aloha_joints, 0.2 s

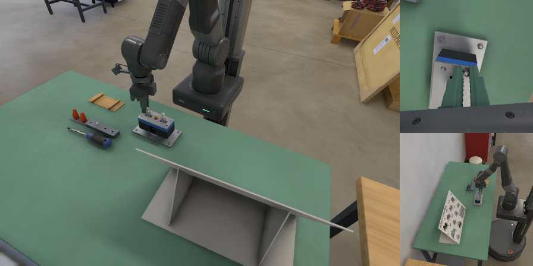R joints 7 28 117 0 35 -115, 378 -106 91, 1 0 -100, -95 -31 -1, 8. Torso joints 506. Base. Camera 852 330 612, -64 -28 -71, -46 88 7
[0.127, 0.495, 2.034, 0.000, 0.605, -2.015, 0.07, 0.506, 0.000, 0.000, 0.000]

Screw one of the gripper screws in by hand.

[0.125, 0.494, 2.034, -0.004, 0.607, -1.626, 0.00, 0.506, 0.000, 0.000, 0.000]
